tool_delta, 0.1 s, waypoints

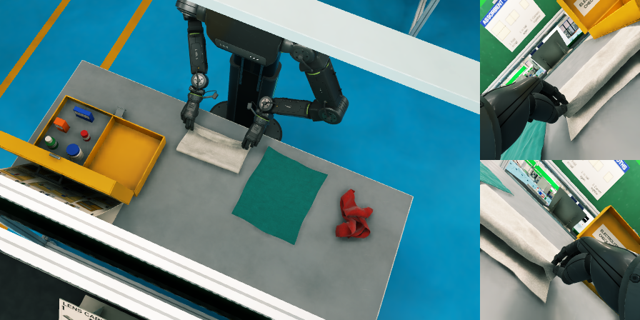R -101 1858 888, -12 92 -37, -29 -39 -87, 0, tips 14 39 102, 22 47 105, 4 44 103, -9 36 47, -18 35 42. L 139 1859 805, -19 92 -34, 44 39 81, 0, tips 16 -41 101, 21 -48 105, 5 -42 103, -8 -36 47, -18 -35 42. Base. Camera 1894, 6 93 37, 100 -6 0

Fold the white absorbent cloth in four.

R501491506497501498500t502520489i495487494m500491495r500500500l501499501 L500508505504500501500t501482489i496515493m500507495r500501501l501501501 B500500500
